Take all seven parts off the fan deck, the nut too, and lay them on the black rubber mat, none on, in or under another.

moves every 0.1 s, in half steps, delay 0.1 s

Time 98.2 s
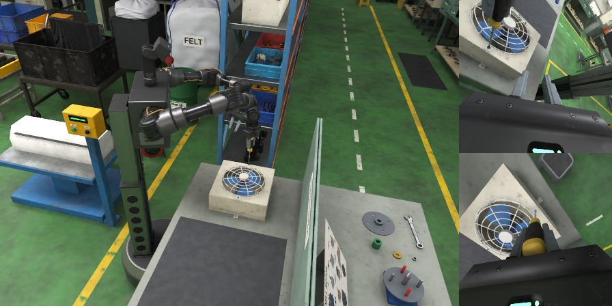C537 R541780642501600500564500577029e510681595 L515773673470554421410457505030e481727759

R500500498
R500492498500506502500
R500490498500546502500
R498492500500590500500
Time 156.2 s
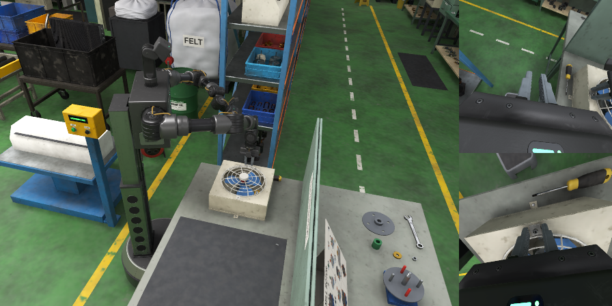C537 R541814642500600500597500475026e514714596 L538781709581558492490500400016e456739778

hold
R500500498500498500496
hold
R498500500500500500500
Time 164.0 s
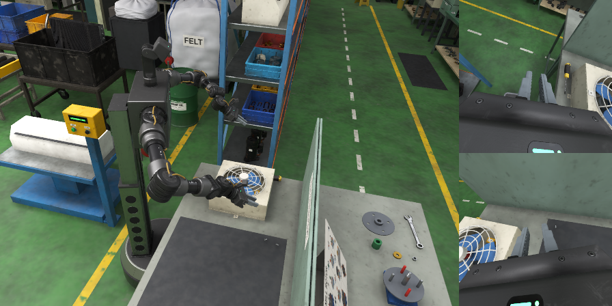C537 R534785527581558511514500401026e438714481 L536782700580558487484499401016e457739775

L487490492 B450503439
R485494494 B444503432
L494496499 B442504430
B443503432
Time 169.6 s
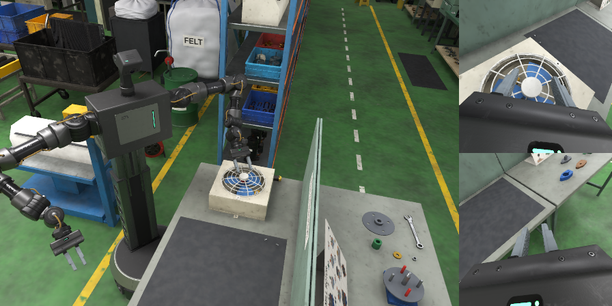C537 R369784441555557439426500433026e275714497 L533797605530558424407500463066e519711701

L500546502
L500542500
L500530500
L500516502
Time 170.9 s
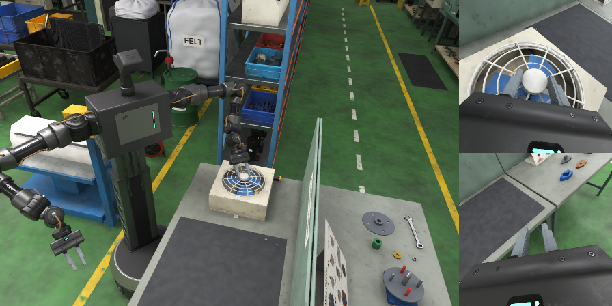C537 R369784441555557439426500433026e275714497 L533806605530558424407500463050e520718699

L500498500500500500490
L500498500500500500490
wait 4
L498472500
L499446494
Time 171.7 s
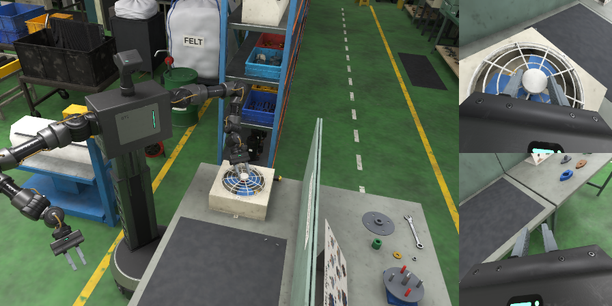C537 R369784441555557439426500433026e275714497 L533804605530558424407500463050e520717699

L498430470498502498500
L493434439498504500500
L491456410500504500500
L490480394500504500500
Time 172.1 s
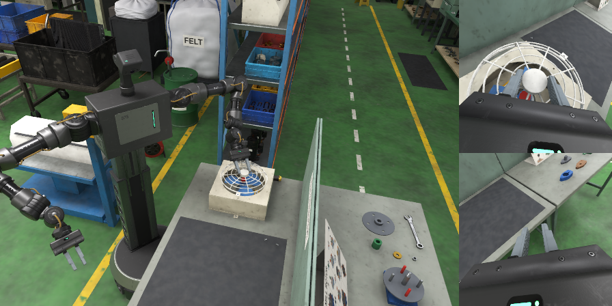C537 R369784441555557439426500433026e275714497 L532792592529558424407500464050e520714699

L492496384
L491498386498504500500e529572425
L489498386
L487496386500504500500
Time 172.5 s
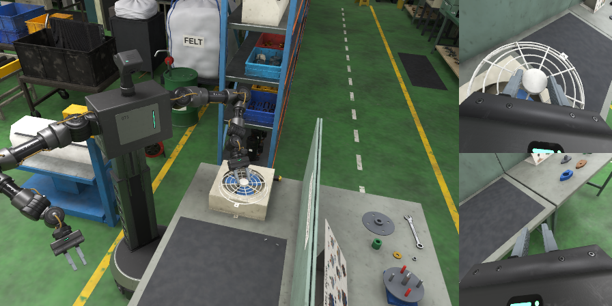C537 R369784441555557439426500433026e275715497 L530792569527557423406500467050e526729685

L487498386500504500500
L489498388500504500500
L489498388500504500500
L489498388500504500500
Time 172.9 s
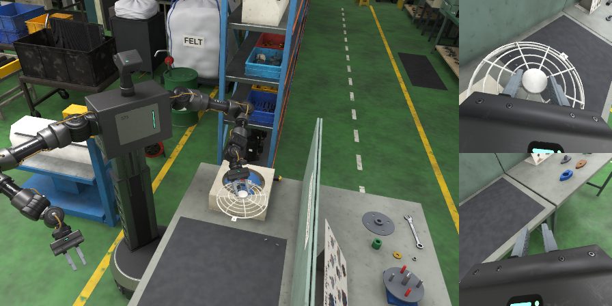C537 R369784441555557439426500433026e275715497 L528792546525558422405500469050e530740664

L489506390500504500500
L489514392500504500500
L489528392498504500500
L488540396498504500500e482532401
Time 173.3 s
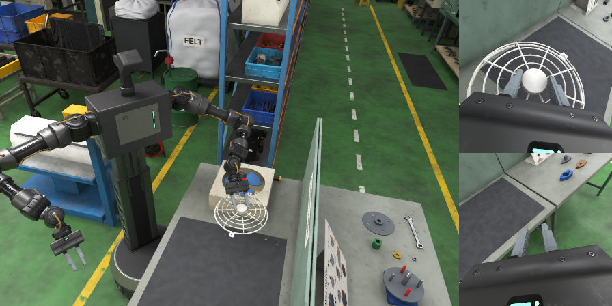C537 R369784441555557439426500433026e275715497 L526795526523558422404500472050e529747643

L489556406500504500500e475534408
L492566412500504500500
L493578423500504500500
L493582427498504500500
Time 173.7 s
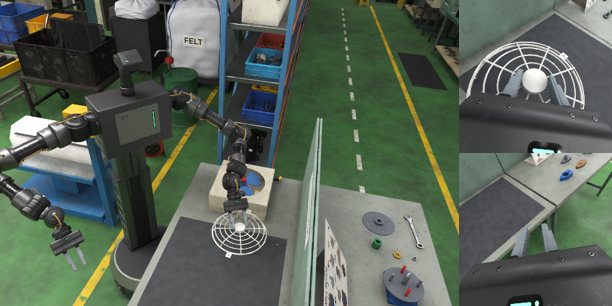C537 R369784441555557439426500433026e275714497 L524808508520558421403499475050e522755625

L492586433
L493588439500502498500
L497584459500502498500
L498578482
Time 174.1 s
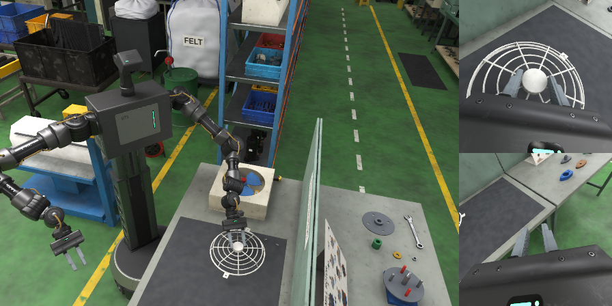C537 R369784441555557439426500433026e275714497 L522825495518558420403500477050e511762610

L500560500
L500538504
L502518504
hold
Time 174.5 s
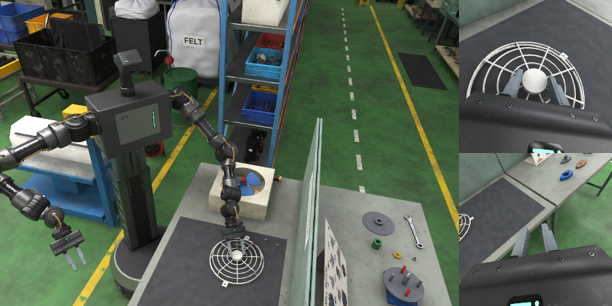C537 R369784441555557439426500433026e275714497 L522834494519557420403500477050e506766607

hold
hold
hold
L500500502500500500513
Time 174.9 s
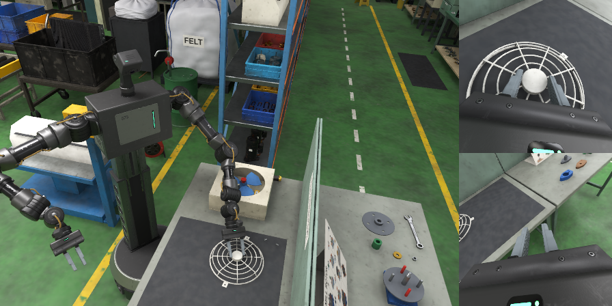C537 R369784441555557439426500433026e275714497 L522834494519557420403500477050e506766607

hold
hold
hold
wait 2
L499480506
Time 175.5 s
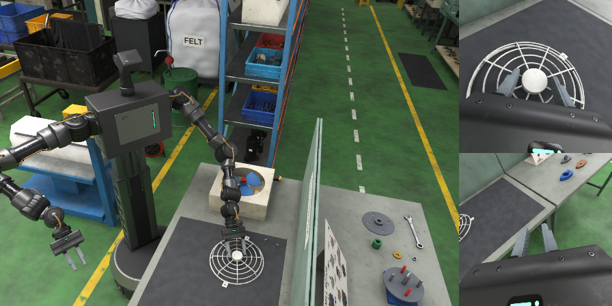C537 R369784441555557439426500433026e275714497 L522834494519557420403500477063e506766607

L498458516502502498500
L501438538509508495500
L505434563517514492500
L508436584524522487500
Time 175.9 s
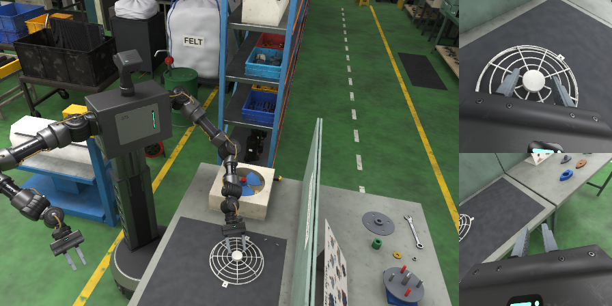C537 R369784441555557439426500433026e275714497 L522824501517561423402504482063e516760615

L509442596530526483500
L508448602532528484500
L508448602534528484500
L510450604534528484500
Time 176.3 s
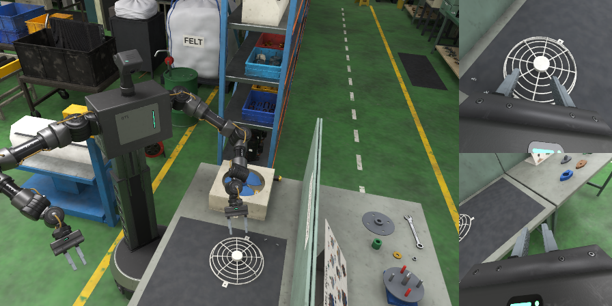C537 R369784441555557439426500433026e275714497 L524814519512573432401516499063e527746627

L512448606534530484500
L511458610534530486500
L511464612534532488500
L510474616533534490500
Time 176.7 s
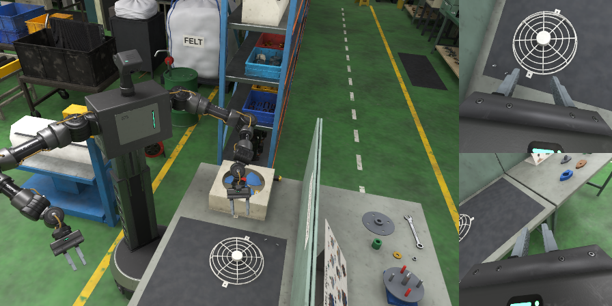C537 R369784441555557439426500433026e275714497 L526804543509586450407525526063e533732637

L510482618531534492500
L510492620531534494500
L512500620531534496500
L512504620530536498500
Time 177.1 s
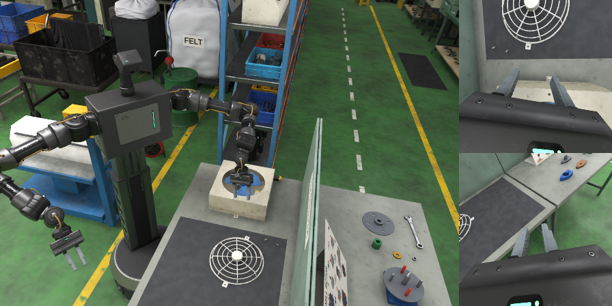C537 R369784441555557439426500433026e275714497 L528801563505593465416523549063e536724648

L510506622530536498500
L512506622530536498500
L512508622530536498500e499468542
L512512620530536500500e500462536
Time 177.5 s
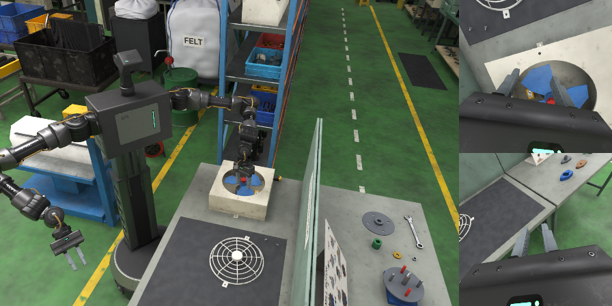C537 R369784441555557439426500433026e275714497 L530802587501599483432513572063e535719658

L511518612528532499500e498466530
L507540579520522500500
L503560539510512499500
L503564512
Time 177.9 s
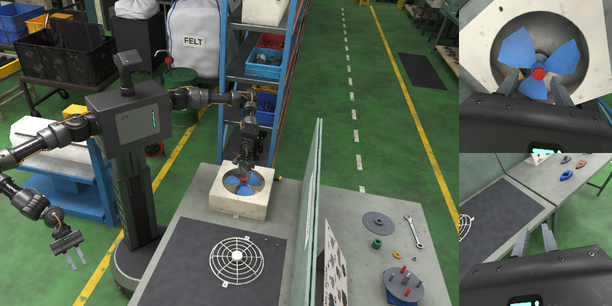C537 R369784441555557439426500433026e275714497 L532808606500600499447501585063e535717662

L502548502
L500526500
hold
hold
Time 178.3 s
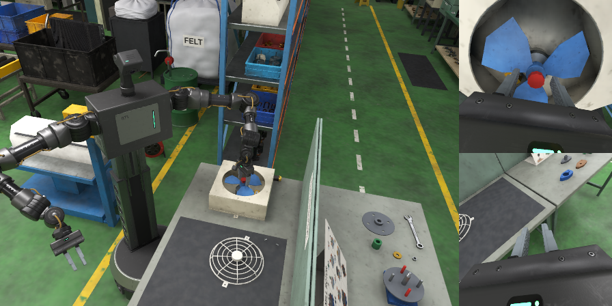C537 R369784441555557439426500433026e275714497 L533817607500600500448500585063e535720661

hold
hold
L500500498500500500460
L500500498500500500460
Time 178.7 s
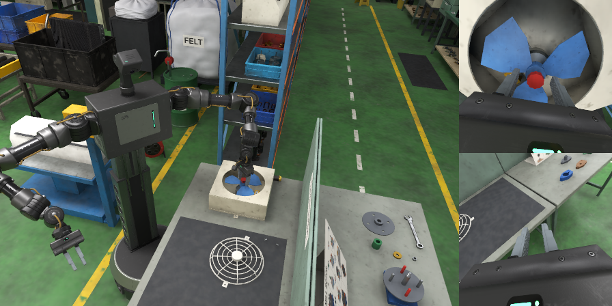C537 R369784441555557439426500433026e275714497 L532816607500600500448500585063e535720661

L500498500500500500460
L500498502500500500460
L500500500500500500469
hold
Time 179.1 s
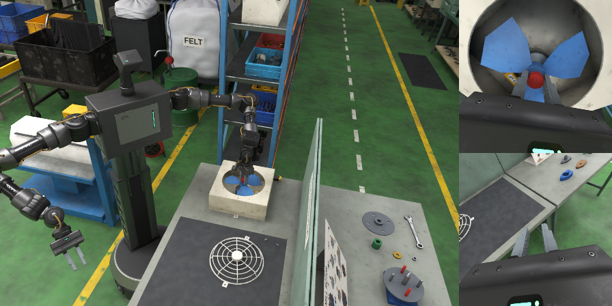C537 R369784441555557439426500433026e275714497 L532816607500600500448500585029e535720661

L500500500500472500500
L500500500500426500500
L500498502500388500500
L500498502500374500500
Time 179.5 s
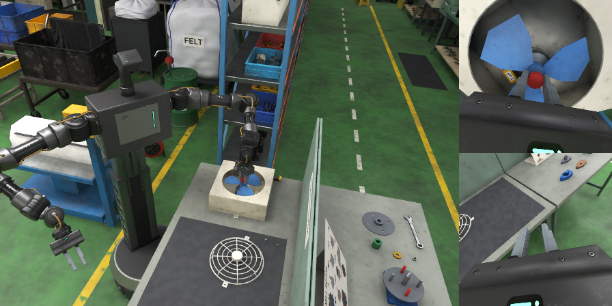C537 R369784441555557439426500433026e275714497 L532816607500600500417500556029e535721661

L500498502500372500500e500500500
L500498500500370500500
L500498500500370500500
L500498500500370500500
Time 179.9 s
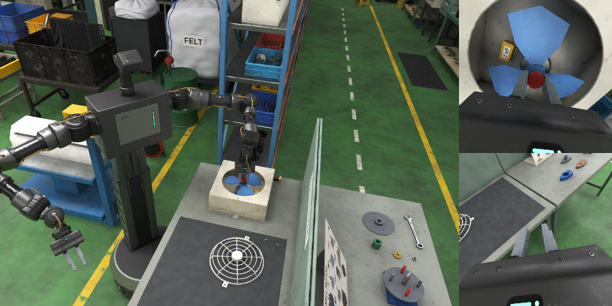C537 R369784441555557439426500433026e275714497 L532816607500600500402500482029e535722662

L500498500500372500500
L500498500500372500500
L500498500500372500500e500500504
L498498500500372500500
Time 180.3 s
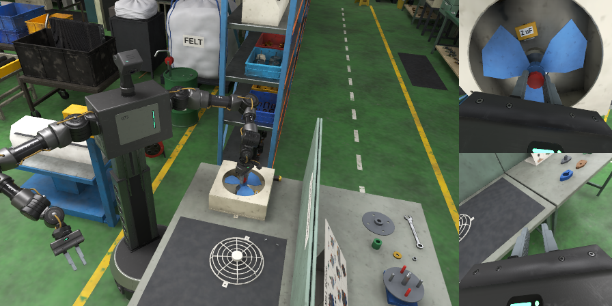C537 R369784441555557439426500433026e275714497 L532816607500600500453500412029e534723662

L498498500500372500500
L498498500500370500500
L498498500500372500500
L498498500500372500500
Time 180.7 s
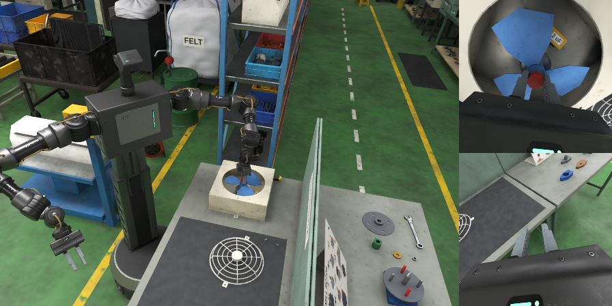C537 R369784441555557439426500433026e275714497 L532816607500600500539500408029e534725663

L498498500500372500500e500500502
L500498500500372500500
L500498500500372500500
L500498500500372500500
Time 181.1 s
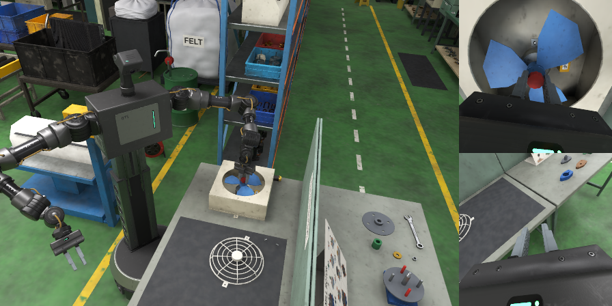C537 R369784441555557439426500433026e275714497 L532816607500600500596500472029e534725663

L500498500500372500500
L500498500500372500500e500500500
L500498500500372500500
L500498500500372500500
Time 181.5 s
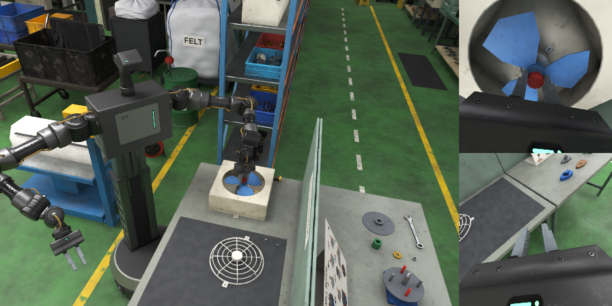C537 R369784441555557439426500433026e275714497 L532816607500600500576500565029e534726663

L500498500500398500500
L500498500500446500500
hold
hold
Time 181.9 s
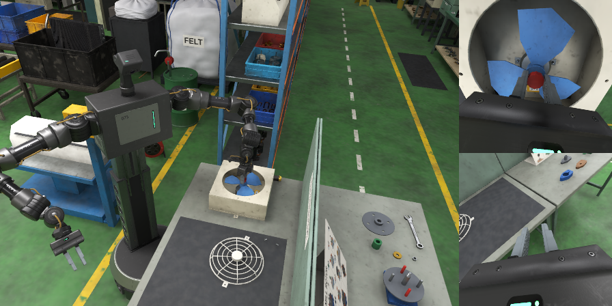C537 R369784441555557439426500433026e275714497 L532816607500600500538500592029e533727664

L500500500500500500500
L500500500500500500513
hold
hold
hold
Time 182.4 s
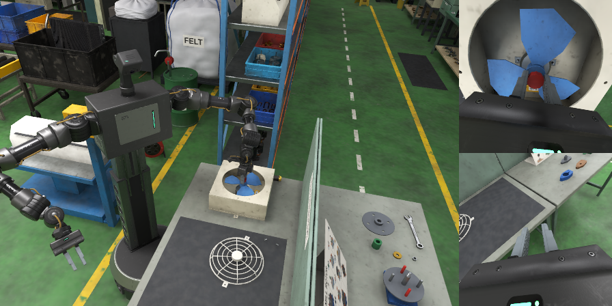C537 R369784441555557439426500433026e275714497 L532816607500600500538500592042e533727664

hold
hold
L500498500500508500500
L500498500500548500500
L500500500500594500500
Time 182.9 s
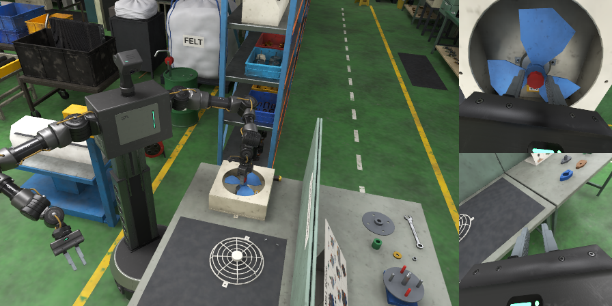C537 R369784441555557439426500433026e275714497 L532816607500600500549500587042e533727664

L500500500500622500500
L500500500500630500500e502490496
L500500500500628500500
L500500502500628500500
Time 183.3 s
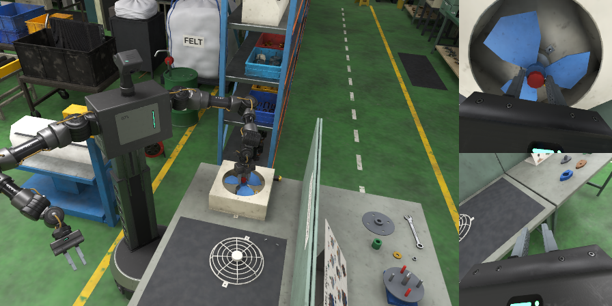C537 R369784441555557439426500433026e275714497 L532816607500600500598500519042e534726663

L500500502500626500500
L500500500500626500500
L500500500500628500500e502490496
L500500500500628500500
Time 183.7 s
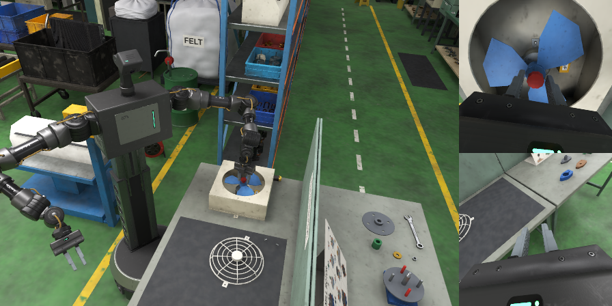C537 R369784441555557439426500433026e275714497 L532816607500600500577501437042e534725663

L500498500500630500500
L498500500500628500500
L500500500498628500500
L500500500498628500500
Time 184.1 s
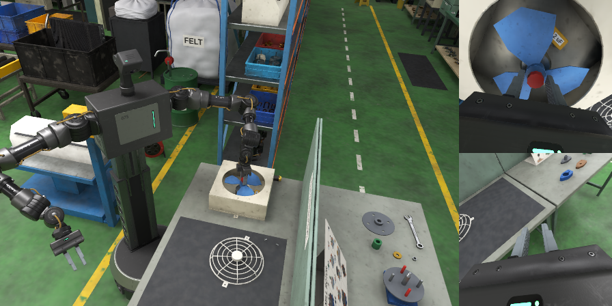C537 R369784441555557439426500433026e275714497 L532816607500600500488500401042e534724662

L500500502500630500500e502490498
L500500500500628500500
L500500500500628500500
L500500500500628500500
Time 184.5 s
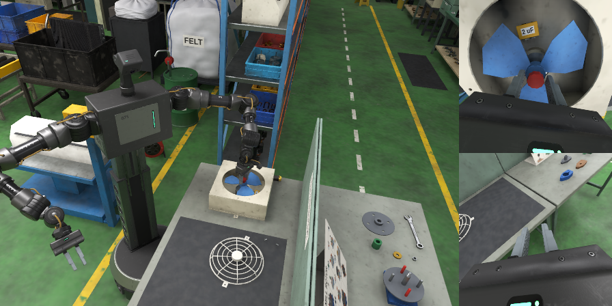C537 R369784441555557439426500433026e275714497 L532816607500600500421500438042e534722662

L500500500500628500500
L500500500500628500500e502490498
L500498500500626500500
L500498500500628500500
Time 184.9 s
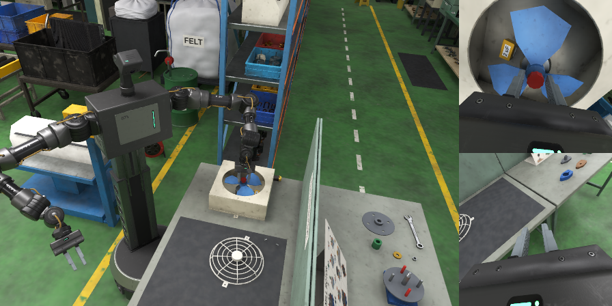C537 R369784441555557439426500433026e275714497 L532816607500600500405500532042e535721661

L500500500500630502500
L500500500500620502500
L500500500500578500500
L500500500500534500500
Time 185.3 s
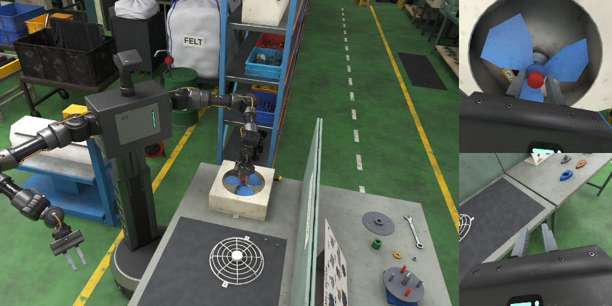C537 R369784441555557439426500433026e275714497 L532816607500600500445500584042e535721661

hold
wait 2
L500500500500498500460
L500500502500498500460
L500500502500500500460
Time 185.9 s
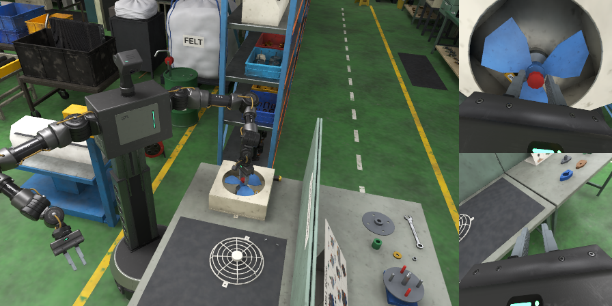C537 R369784441555557439426500433026e275714497 L532816607500600500448499585038e535721661

L500500500500500500469
hold
hold
L500500500500474500500
L500500500500426500500e500498502
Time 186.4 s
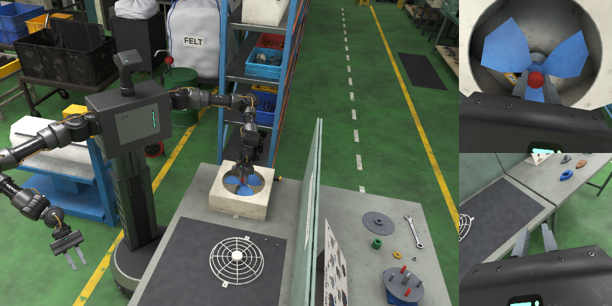C537 R369784441555557439426500433026e275714497 L532816607500600500447499585029e535721661

L500500500500388500500
L500500500500374500500
L500500500500372498500
L500500500500370498500
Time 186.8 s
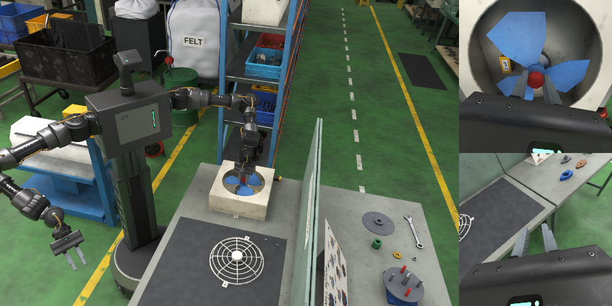C537 R369784441555557439426500433026e275714497 L532816607500600500401500515029e535722662

L500500500500372500500e500502502
L500500500500372500500
L500500500500372500500
L500500500502372500500
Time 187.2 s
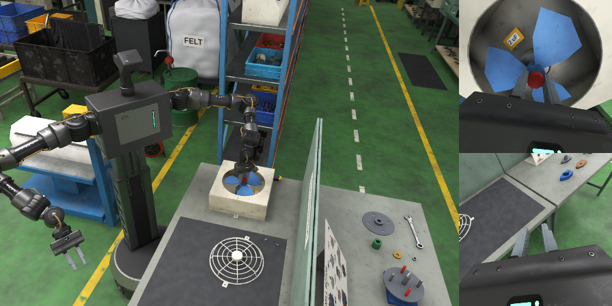C537 R369784441555557439426500433026e275714497 L532816607500600500420500441029e534722662

L500500500502372500500
L500500500500372500500e500500502
L500500500502372500500
L500500500502374500500
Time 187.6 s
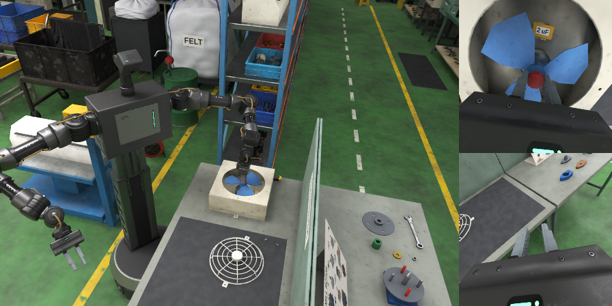C537 R369784441555557439426500433026e275714497 L532816607500600499495499400029e534723663

L498500500500372500500
L498500500500372500500
L500500500502372502500
L500500500500370502500e500500500
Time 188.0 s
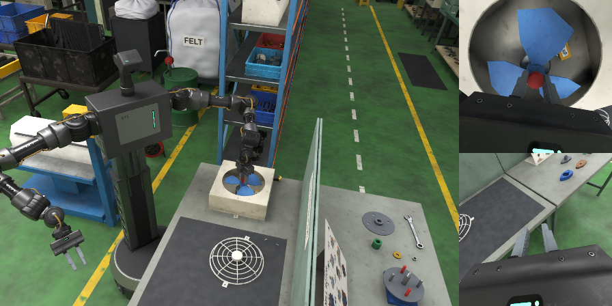C537 R369784441555557439426500433026e275714497 L532816607500600500575500434029e534725663

L498500500500372500500
L500500500500372500500
L500500500500372502500
L500500500500372502500
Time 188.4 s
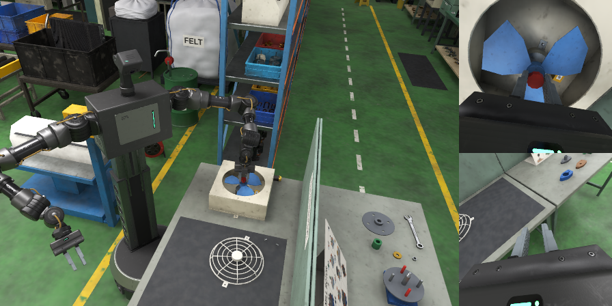C537 R369784441555557439426500433026e275714497 L532816607500600500596500527029e534726663

L500500500500372500500e502492498
L500500500500372500500
L500500500500398500500
L500500500500446500500
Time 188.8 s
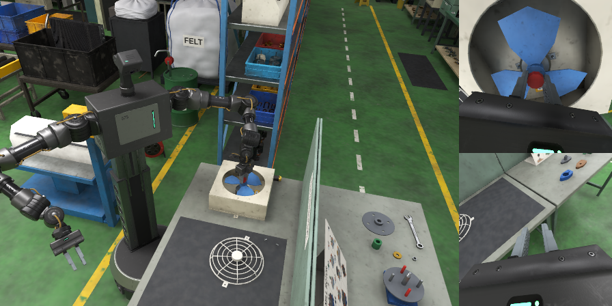C537 R369784441555557439426500433026e275715497 L532816607500600501551499586029e534725663

hold
L500500500498498500500
hold
hold
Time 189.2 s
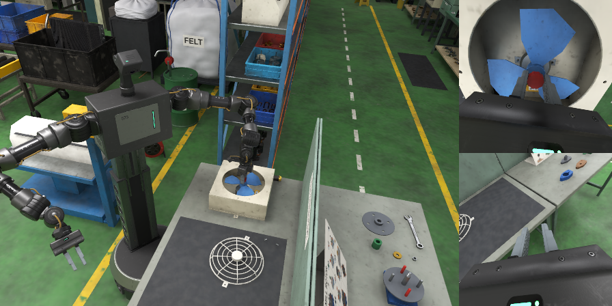C537 R369784441555557439426500433026e275715497 L532816607500600500538500593029e534725663

L500500500500500500512
hold
hold
hold
L500500500500508500500
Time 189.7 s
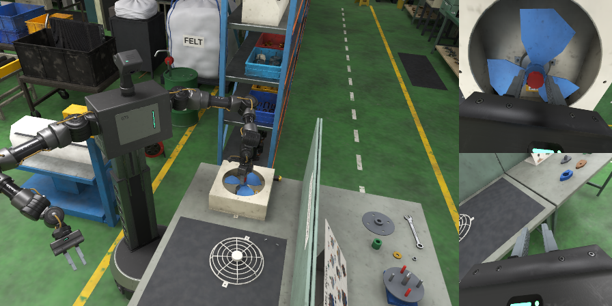C537 R369784441555557439426500433026e275715497 L532816607500600500538500593041e534726663

L500500500500550500500
L500500500500596500500e502490500
L500498500500622502500
L500498500500626500500
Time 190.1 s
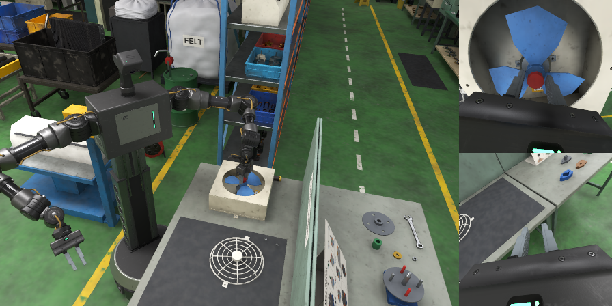C537 R369784441555557439426500433026e275714497 L532816607500600500573500568041e534724663

L500500500500628500500
L500500500500628500500
L500500500500628500500e502490498
L500500500500628500500
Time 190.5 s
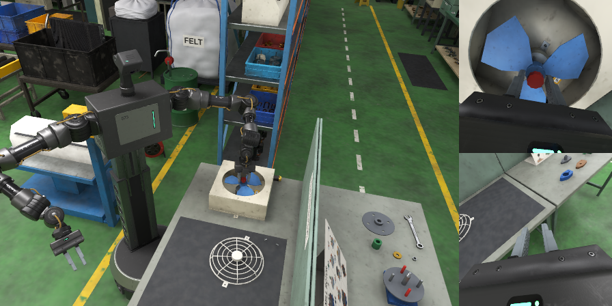C537 R369784441555557439426500433026e275715497 L532816607500600500599500486041e534723662

L500500502500628500500
L498500500500628500500
L498500500500628500500
L500500500500628500500e502488498
